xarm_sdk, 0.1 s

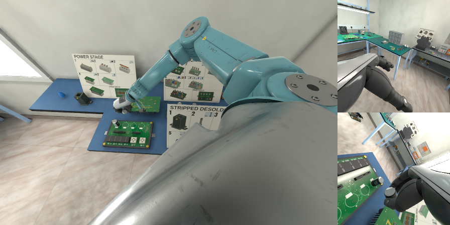R 527 -120 923, 25 -4 -97, 56 82 11, 23, tips 15 27 124, 21 65 125, 4 66 126. L 421 297 1184, 76 11 -64, 14 -99 0, 96, tips 15 12 123, 21 -106 124, 4 -106 125. Base. Head -44 56. Camera 90 -49 1448, 40 -39 -83, -69 -72 0
right.set_servo_cartesian([527.2, -120.2, 922.5, 173.2, 13.1, 144.4])
right.set_gripper_position(205)
right.move_thumb(15.3, 27.0, 124.0)
right.move_index(20.5, 64.8, 125.3)
right.move_middle(3.7, 65.6, 125.5)
left.set_servo_cartesian([420.7, 297.0, 1184.5, 179.9, -49.9, 8.4])
left.set_gripper_position(850)
left.move_thumb(15.2, 12.0, 123.1)
left.move_index(21.2, -105.6, 124.3)
left.move_middle(4.1, -106.2, 125.3)
base.move(0.0, 0.0, 0.0)
head.move(-43.7, 56.1)

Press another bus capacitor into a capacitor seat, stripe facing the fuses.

right.set_servo_cartesian([523.3, -140.7, 933.2, 173.0, 5.6, 132.3])
right.set_gripper_position(68)
right.move_thumb(16.0, 49.2, 117.0)
right.move_index(20.0, 50.8, 121.0)
right.move_middle(4.3, 56.5, 122.4)
left.set_servo_cartesian([420.5, 296.8, 1184.6, 179.9, -50.0, 8.4])
base.move(-0.1, 0.0, 0.0)
